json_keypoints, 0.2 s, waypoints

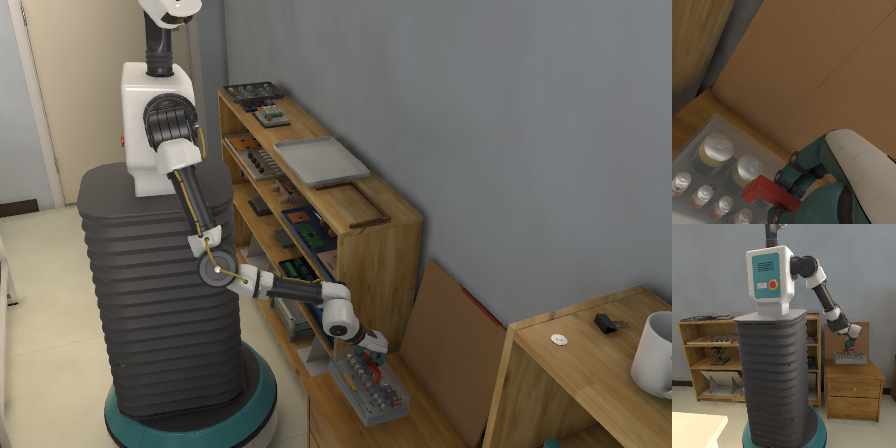R 470 -414 586, -1 1 -100, 98 18 -1, 1, tips 14 38 123, 22 56 125, 6 54 125, -10 43 56, -22 42 51. Base. Camera 48 -1570 1723, 23 83 -50, 97 -25 3
{"arm": {"points": [470.9, -414.5, 706.4, 459.0, -415.7, 586.5, 480.0, -411.9, 586.3], "thumb": [14.2, 38.5, 123.4], "index": [22.4, 56.2, 124.6], "middle": [5.6, 53.6, 125.0], "ring": [-9.8, 42.7, 55.6], "little": [-21.7, 41.7, 51.2]}, "base": [0.0, 0.0, 0.000]}

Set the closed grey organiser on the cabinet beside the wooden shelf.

{"arm": {"points": [470.1, -414.6, 675.3, 460.1, -416.0, 555.3, 479.8, -412.6, 555.3], "thumb": [17.1, 57.5, 115.6], "index": [20.4, 42.1, 118.5], "middle": [5.2, 43.7, 118.9], "ring": [-10.0, 42.1, 56.0], "little": [-21.1, 40.8, 51.8]}, "base": [-0.3, -0.6, 0.001]}
